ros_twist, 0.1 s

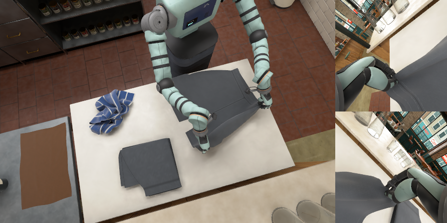R 656 -325 1006, 5 -1 -100, 95 -30 5, 0, tips 12 36 102, 19 47 105, 3 49 105. L 630 77 938, -1 1 -100, -98 -18 1, 0, tips 13 -35 103, 19 -48 105, 4 -48 105. Base. Camera 675 -495 1943, -26 11 -96, 51 86 -4

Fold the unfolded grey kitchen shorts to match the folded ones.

right_twist: {linear: {x: 0.001, y: 0.002, z: 0.006}, angular: {x: 0.00, y: 0.00, z: 0.00}}
right_gripper: {position: 0.000}
right_thumb: {thumb_x: 0.000, thumb_y: 0.000, thumb_z: 0.000}
right_index: {index_x: 0.000, index_y: 0.000, index_z: 0.000}
right_middle: {middle_x: 0.000, middle_y: 0.000, middle_z: 0.000}
left_twist: {linear: {x: 0.002, y: -0.001, z: 0.004}, angular: {x: 0.00, y: 0.00, z: 0.00}}
left_gripper: {position: 0.000}
left_thumb: {thumb_x: 0.000, thumb_y: 0.000, thumb_z: 0.000}
left_index: {index_x: 0.000, index_y: 0.000, index_z: 0.000}
left_middle: {middle_x: 0.000, middle_y: 0.000, middle_z: 0.000}
cmd_vel: {linear: {x: 0.000, y: 0.000}, angular: {z: 0.00}}
